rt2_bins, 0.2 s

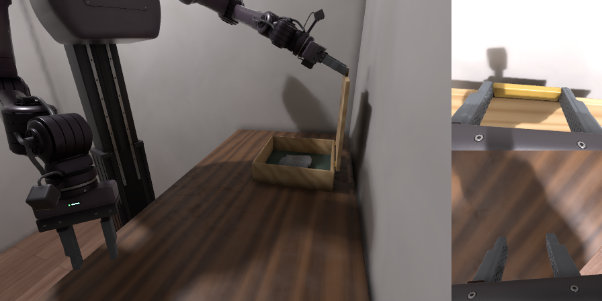R 385 -271 103, 15 -9 -99, -51 -86 0, 46. L 544 439 341, 81 26 -53, 31 -95 0, 80. Base. Camera 773 -335 403, -64 67 -37, 75 66 -8

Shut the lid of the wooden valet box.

0 128 128 128 128 128 128 149 110 121 125 129 125 129 93 128 128 128
